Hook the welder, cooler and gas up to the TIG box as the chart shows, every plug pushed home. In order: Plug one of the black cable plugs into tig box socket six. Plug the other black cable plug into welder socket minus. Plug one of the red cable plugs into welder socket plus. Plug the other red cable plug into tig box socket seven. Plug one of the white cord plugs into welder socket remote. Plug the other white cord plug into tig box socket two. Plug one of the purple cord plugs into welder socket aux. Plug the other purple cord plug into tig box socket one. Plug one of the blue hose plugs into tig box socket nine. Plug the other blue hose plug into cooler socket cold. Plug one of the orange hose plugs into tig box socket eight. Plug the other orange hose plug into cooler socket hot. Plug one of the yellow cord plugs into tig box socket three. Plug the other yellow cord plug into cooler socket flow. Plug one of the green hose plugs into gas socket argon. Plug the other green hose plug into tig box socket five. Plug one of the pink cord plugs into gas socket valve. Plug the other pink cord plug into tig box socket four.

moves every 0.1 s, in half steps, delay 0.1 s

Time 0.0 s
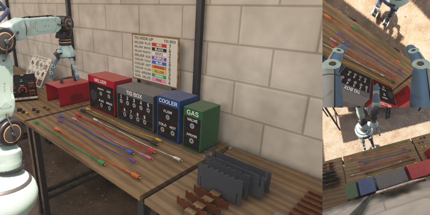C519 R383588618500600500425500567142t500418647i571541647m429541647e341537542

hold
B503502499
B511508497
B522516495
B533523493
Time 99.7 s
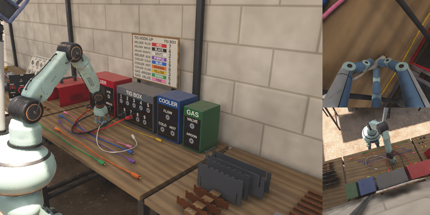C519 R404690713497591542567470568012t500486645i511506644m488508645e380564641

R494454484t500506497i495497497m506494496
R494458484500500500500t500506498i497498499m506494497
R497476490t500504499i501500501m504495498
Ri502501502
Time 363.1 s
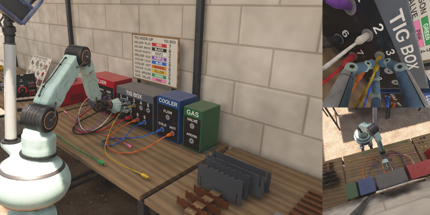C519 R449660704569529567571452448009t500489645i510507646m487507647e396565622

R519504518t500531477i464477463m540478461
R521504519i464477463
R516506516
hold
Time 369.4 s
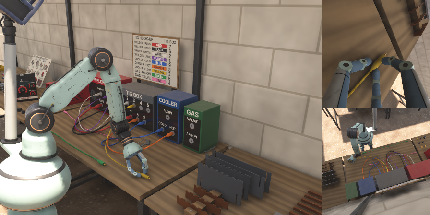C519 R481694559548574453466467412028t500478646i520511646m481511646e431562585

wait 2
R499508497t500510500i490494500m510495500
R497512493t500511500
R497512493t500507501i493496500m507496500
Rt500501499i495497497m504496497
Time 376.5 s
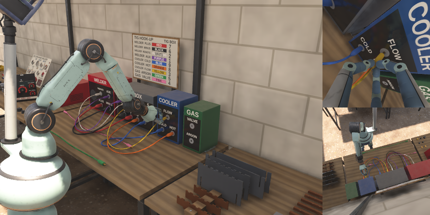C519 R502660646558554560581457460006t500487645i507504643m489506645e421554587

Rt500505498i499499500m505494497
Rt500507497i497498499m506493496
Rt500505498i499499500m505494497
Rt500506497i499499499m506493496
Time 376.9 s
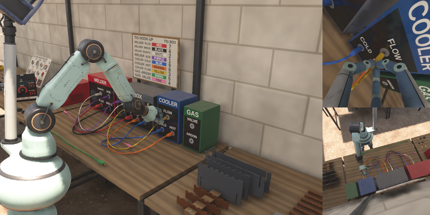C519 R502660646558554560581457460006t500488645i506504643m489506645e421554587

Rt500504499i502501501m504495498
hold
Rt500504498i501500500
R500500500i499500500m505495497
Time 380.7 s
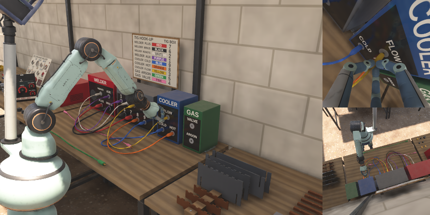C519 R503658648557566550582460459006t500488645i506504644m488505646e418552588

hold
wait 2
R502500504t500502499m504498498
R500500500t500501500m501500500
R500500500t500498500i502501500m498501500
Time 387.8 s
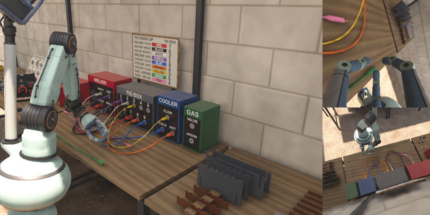C519 R423670605568561459481461410032t500476646i521512646m479512646e383548608

R461546461504532508500
R491542474504516505500
R502526487
R501508496
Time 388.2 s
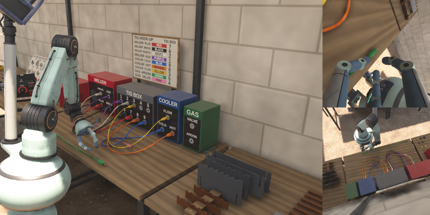C519 R414680596553566447462462415032t500476646i521512646m479512646e384552614

R497500501500502500500
R499500502
hold
hold
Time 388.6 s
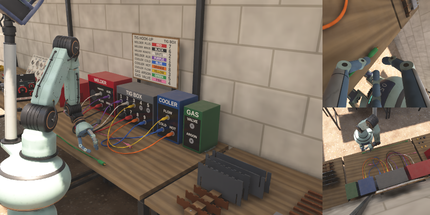C519 R414681596552567446461463416032t500476646i521512646m479512646e385553614

hold
R516510487
R534522475500498500500
R542540470
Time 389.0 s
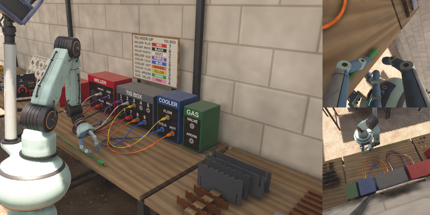C519 R416682594552567446461462416032t500476646i521512646m479512646e386554615

R538552473502498501500
R521548483
R507534493
R501518498
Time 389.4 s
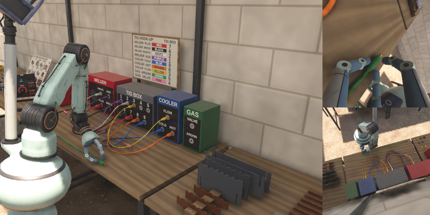C519 R423692589552567447462462416032t500476646i521512646m479512646e395562620

hold
hold
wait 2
R500504500
R500506500
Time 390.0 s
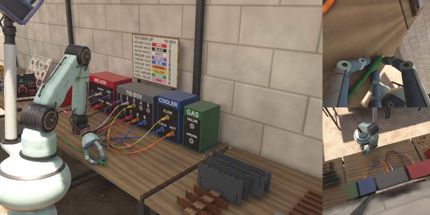C519 R423694589552567447462463415032t500476646i521512646m479512646e396565622

Rt500499501
hold
hold
R502510494t500509501i491495500m509494500
R501514491t500504499i493496497m507496497
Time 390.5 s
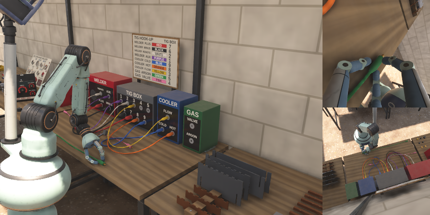C519 R423694589552567447462463415031t500478646i521512646m479512646e396565622

R503514492t500510496i484491492m515491493
Rt500512493i481489487m519486487
Rt500511495i484491491m518486489
R501508496m516487489
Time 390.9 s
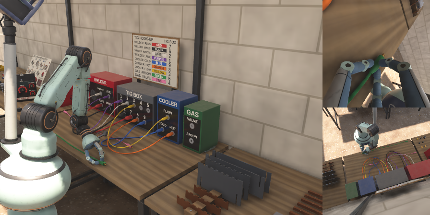C519 R424695588552567447462463415016t500485644i513508644m486511645e397566623

Ri484491491m516487490
hold
R499498497
R498486499
R495468504
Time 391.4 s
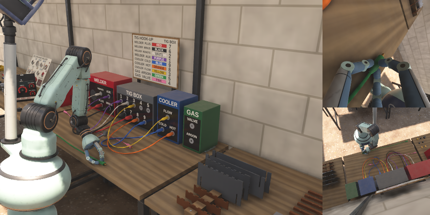C519 R423695588552567447462463415015t500485644i512506643m486510645e397566623

R490454508t500510495i493497496m513488491
R489448509t500508496i499501500m510490493
R489450509i500501501m509489494
R494468505t500510495i498500499m511488492
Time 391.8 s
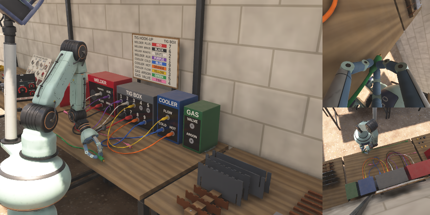C519 R422686590552567448462463415011t500484645i507504641m486510645e392557616

Rt500512494i495498498m513486491
Rt500513493i493496496m515485489
hold
Ri494496497m515485489
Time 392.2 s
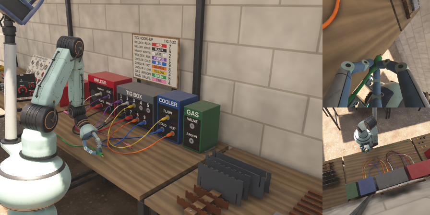C519 R421682591552567447462463415012t500484645i507504641m486509645e390553612

Ri495497497m515484489
hold
hold
R517496490495502497500
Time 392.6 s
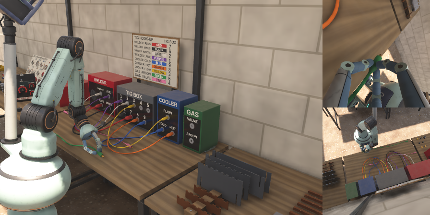C519 R421682591552567447462463415011t500484645i507504641m485509645e390553612

R534490475490502493500
R553486461486500493500t499514493i496497498m515483488
R568480450482500490500
R575480443482500488500t499513494i499498500m513484490
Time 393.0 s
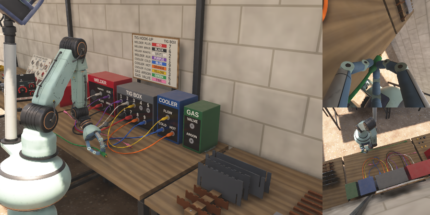C519 R428680585554561442460459418011t500484645i507504641m485509645e395555612

R575480443483500489500t499515492i497497498m515483488
R575480443485498490500t499515492i498497499
R573480443488496489500t499515492
R574480441488494489500t499516492i498498499m515483488
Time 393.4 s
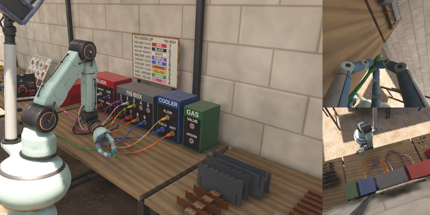C519 R445675572558550435456452424011t500484645i507504641m485508645e407557607

R574482441491494489500
R574482441492492490500
R572482440492488490500t499515491i500498499
R573482439494486491500
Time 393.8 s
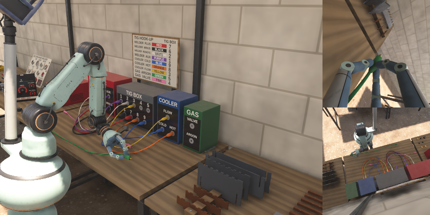C519 R462671559564540434455450426011t500484645i507504642m485508645e419558598

R575482440496482492500
R575482440497478491500t499515492i500498500m515482487
R572480440500474490500
R573480443501468491500t499514493i501499501
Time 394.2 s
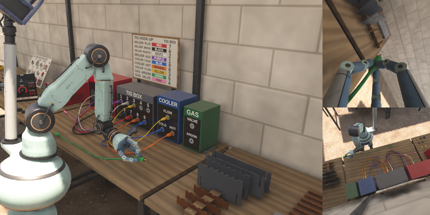C519 R479666545574533441461449423011t500484644i507504641m485508645e428559584

R568480447501462491500
R568480454501460491500t499515492
R570480461501460491500
R574482473500458490500
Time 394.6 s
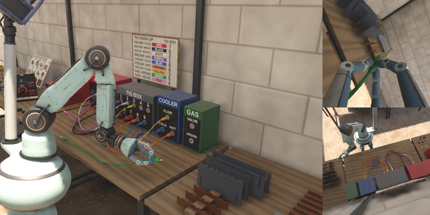C519 R495662533588528462479451415012t500484645i508503642m485508645e433558564

R572486486500456493500t499515492
R563492504501456496500t499515492
R554494520499456497500t499515492
R543500537501456498500t499515492
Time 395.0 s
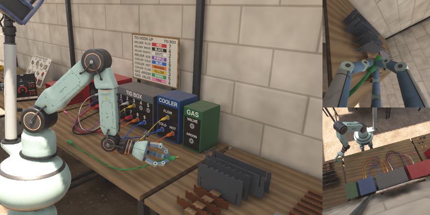C519 R510658531597522491504451413012t500484645i508503642m485508645e435559548

R536506551500456500500t499515492i501500501
R530510566501456503500t499515492
R525516577501456503500t499515492
R521520587499460504500t499515492
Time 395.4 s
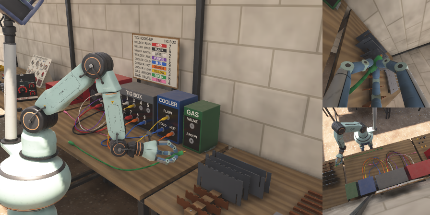C519 R518659542595523522531451418012t500484645i509503643m485508645e437562543

R516524591498464506500t499515492i499500500
R510526596498466506500t499515492m515482488
R508528595498470506500t499515492
R506530594497474505500t499515492
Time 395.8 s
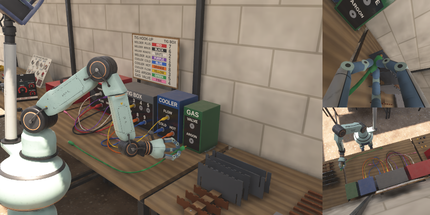C519 R522664562585526547553452431013t500484645i509503643m485508645e441566547

R506532591495476507500t499515492
R507532592497478508500t499513493i502501500m512485490
R508532591497480508500t499514492i499500499m514484489
R513532591496478509500t499516491i498499499m515483487
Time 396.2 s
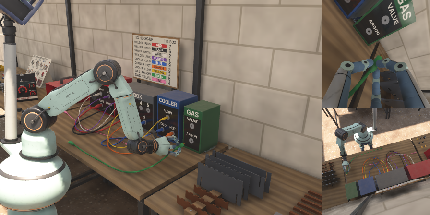C519 R523672583573531560567453443013t500484645i509503643m485508645e445571555

R518532587496480509500t499516491i498499499
R524528582496482509500t499515492m514483488
R528522570497486508500t499514493m514483489
R525514549498492503500t499514493i499500500
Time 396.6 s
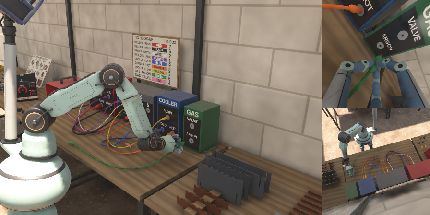C519 R527679603561538569578456455012t500484644i509504643m485508645e448578563

R520508531t499515492m514482488
R511502512t499513493i502501501m512484490
Rt499510495i504502502m510487493
Rt499510495
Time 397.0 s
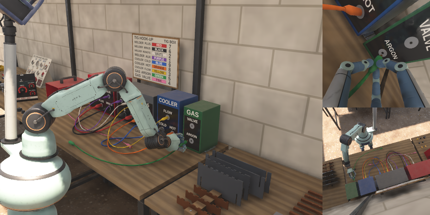C519 R531681611558540571580457458013t500484644i509504643m485508645e450581567

Rt499508496i496499497m508491495
Rt500506498i497500498m506493497
hold
Rm506493496
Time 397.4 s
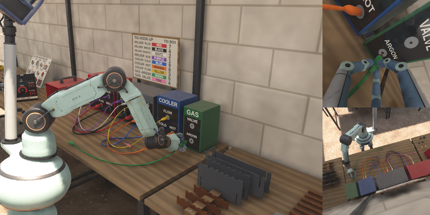C519 R531681611558539571580457458013t500483645i509504642m485509645e450581567

hold
hold
R505500503497502505500
R509500508493504507500
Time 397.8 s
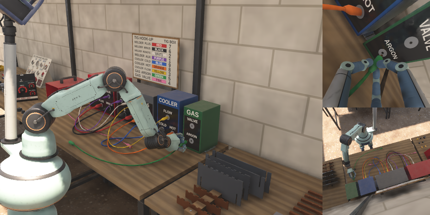C519 R531681610558539571580457458014t500483645i509505642m485509645e450581567

R514500515489504512500
R518502517487506515500
R515500510488506511500t500508496i498499499m508491495
R510500507491504506500t500507497i500500501m506493497
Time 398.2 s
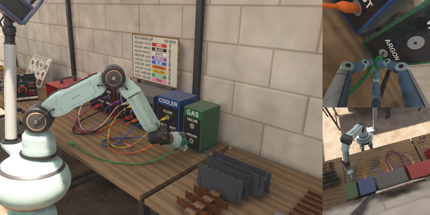C519 R534681613557549566582461458014t500483645i509505642m485509645e448579570

R505500503i501500500
Rt499506497i503501501m505493497
Ri500500499m506493496
hold
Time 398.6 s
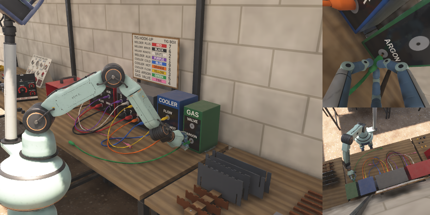C519 R536681614557553563582462458014t500483645i509505642m484509646e447578571

hold
R501500503
R503498507500498500500
R504500508
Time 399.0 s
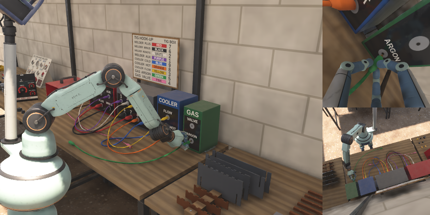C519 R536681614557553563582462458014t500483645i509505642m484509645e447578571

R507504505
R508504503
R507502505
R505498506498500503500
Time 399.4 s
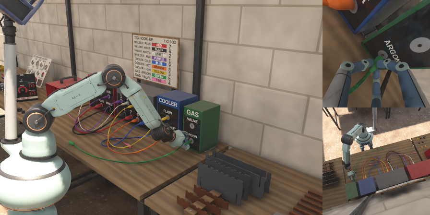C519 R537682615556553563583462459014t500483645i509505642m484509645e448580572

R507496507497500505500
R509496511t500508496i498499499m507492495
R513500513t500510495i496498498m509491494
Rt499511495i494497497m511490494
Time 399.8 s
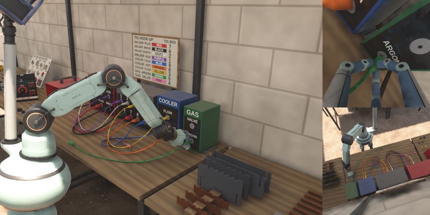C519 R538681616555556562583463459014t500483645i509505642m484508645e448580572

R505500506t499512494i493496496m514490492
Rt499514493i492496495m516489491
Rt499514493i493496496m517489491
Rt499514493
